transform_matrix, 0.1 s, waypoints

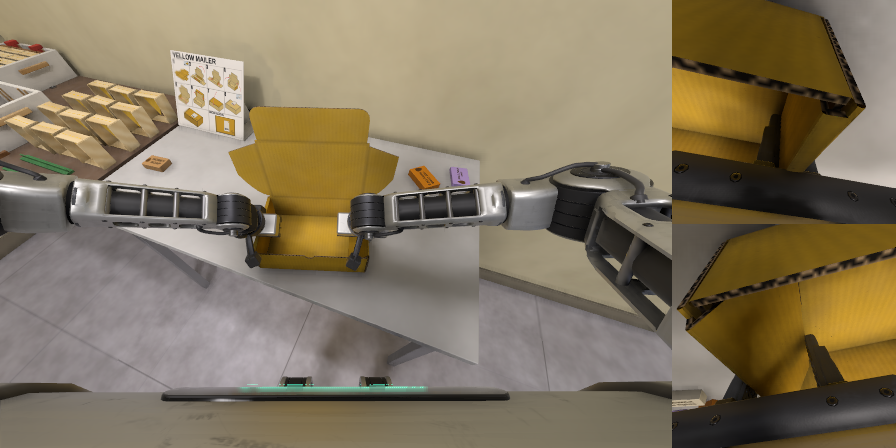R 444 -61 40, 42 -2 -91, 5 100 0, 48. L 457 185 22, 41 -2 -91, 5 100 0, 9. Base. Head 0 54. Camera 111 0 540, 58 0 -81, 0 -100 0
right matrix: -0.904 0.051 0.424 0.444 0.047 0.999 -0.019 -0.061 -0.425 0.003 -0.905 0.040; gripper: 0.048
left matrix: -0.913 0.051 0.405 0.457 0.048 0.999 -0.018 0.185 -0.406 0.003 -0.914 0.022; gripper: 0.009
base: 0.000 0.000 0.000
head: -0.002 0.948

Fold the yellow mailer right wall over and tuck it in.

right matrix: -0.906 0.049 0.420 0.446 0.046 0.999 -0.016 -0.062 -0.420 0.005 -0.907 0.033; gripper: 0.047
left matrix: -0.909 0.053 0.414 0.458 0.048 0.999 -0.022 0.185 -0.415 0.000 -0.910 0.012; gripper: 0.008
head: -0.012 0.938
